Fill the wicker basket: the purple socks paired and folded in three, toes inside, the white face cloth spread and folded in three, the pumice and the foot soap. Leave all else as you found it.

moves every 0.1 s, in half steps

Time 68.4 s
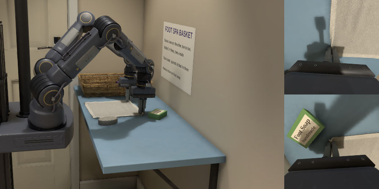C515 R504635657496600499405496469004e466532607 L487635706496600498405496469004e427533728

R491504495 L490506497
R493504496
hold
hold
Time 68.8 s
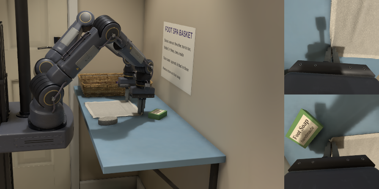C515 R503635657496600499405496469004e465532607 L487635706497600498405497469004e427533728

R480488491501502490500e482478486 L477490493502500492500
R461472485504502480500 L460474487507500483500
R447454483509502471500 L447456483511500472500
R443448482510502468500 L443450482510500468500
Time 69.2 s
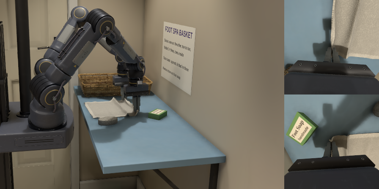C515 R497630655508600502405509470004e457523602 L480631704508600503405508469004e417525726

R441458481509502467500 L441458481510500468500
R443472482509504465500 L443470482511500466500
R447492483509504467500 L447490483513498466500
R446506485510502470500e416472525 L449506483510498468500
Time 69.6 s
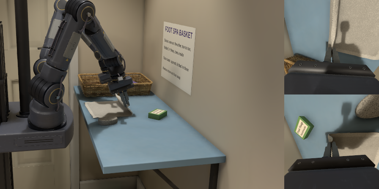C515 R485624651532594509409533473004e439513598 L469625700531594511410533470004e399515719

R452516487508502475500e412480551 L455516483508500475500
R459520491506502483500e404490576 L462516488506500483500
R469522492504502487515e403500591 L470520490504500487514
R475522492e418510585 L473524491
